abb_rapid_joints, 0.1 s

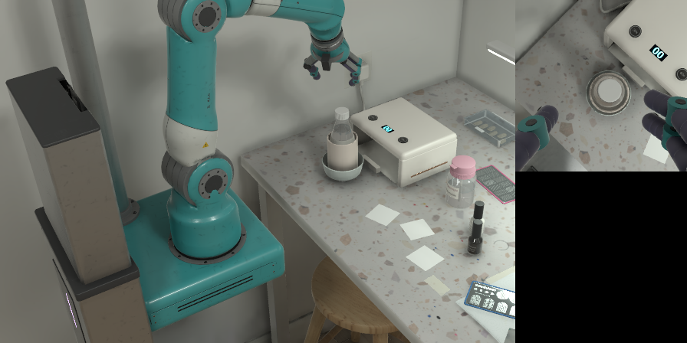R joints -6 0 114 10 54 22, 419 108 259, 33 34 -88, 72 -69 1, 59, tips 0 -37 122, 10 36 123, -10 36 123. Torso joints 472. Camera -308 -1014 992, 35 73 -58, 88 -48 -7
MoveAbsJ [-6.3,-0.5,113.7,10.0,54.5,21.9], vmax, fine, tool0;
g_MoveTo 59.0;
Set_thumb [0.0,-37.5,122.1];
Set_index [9.7,36.0,122.6];
Set_middle [-9.7,35.9,123.0];
Set_torso [472.2];

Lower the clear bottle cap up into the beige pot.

Stop;
